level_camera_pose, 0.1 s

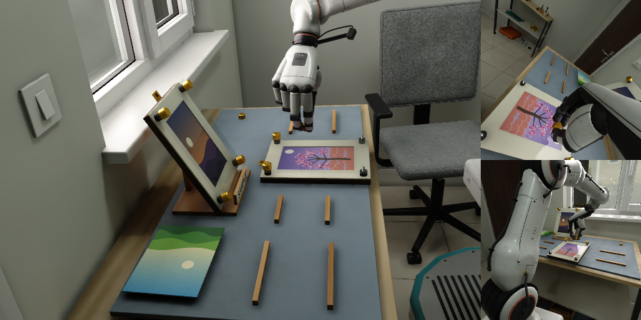R 121 512 1154, -2 100 3, -37 2 -93, 13, tips 21 48 176, 34 82 178, 9 83 178, -14 61 79, -31 59 72. Base. Camera 632, -5 47 88, 99 10 0
R530628538498600503463502407013t500500500i500500500m500500500r500500500l500500500 B500500500

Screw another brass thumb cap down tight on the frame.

R538628528499600502482502402000t501514496i498493497m500494497l501500500
